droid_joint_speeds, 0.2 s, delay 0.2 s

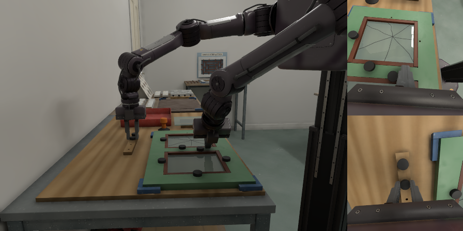R joints 84 37 -115 50 -64 14 43, 586 -380 41, 0 0 -100, -90 44 0, 23. L joints 82 7 -119 81 -29 21 54, 392 -142 46, -27 -56 -78, -90 44 -1, 0. Torso joints 831. Camera 833 484 330, -43 -87 -23, -89 45 -2

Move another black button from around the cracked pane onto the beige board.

[0.02, 0.01, 0.00, 0.02, -0.02, 0.00, 0.00, 0.69, 0.00, 0.00, 0.00, 0.00, 0.00, 0.00, 0.00, 1.00, 0.000]
